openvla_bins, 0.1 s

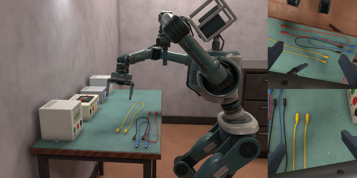R -78 34 1331, -11 92 -38, -99 -15 -6, 110. L 155 -139 1276, 1 97 24, -12 24 -96, 110. Base. Camera 1280, -1 -97 -24

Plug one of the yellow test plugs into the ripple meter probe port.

126 136 119 119 140 122 255 128 128 128 128 128 128 255 128 128 128
